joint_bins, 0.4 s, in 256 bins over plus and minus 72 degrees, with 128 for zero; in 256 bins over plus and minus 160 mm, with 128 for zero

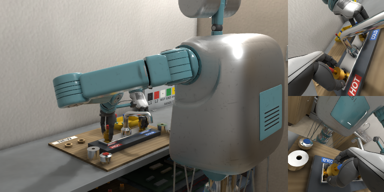R joints 81 17 -92 66 117 -85 -101, 440 -62 71, 0 0 -100, -83 56 0, 40, tips 15 19 124, 24 74 125, 7 74 125. L joints 79 50 -97 122 38 -57 60, 443 142 70, -1 1 -100, -90 44 1, 40, tips 15 -19 124, 24 -74 126, 6 -74 125. Torso joints 355. Base. Camera -545 1053 546, 64 -73 -23, -75 -66 0

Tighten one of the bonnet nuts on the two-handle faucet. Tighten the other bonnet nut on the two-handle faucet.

133 102 118 105 113 94 61 82 128 129 128 128 122 128 128 122 128 115 103 141 124 118 60 198 83 128 127 128 128 131 128 129 134 128 128 128 128 128
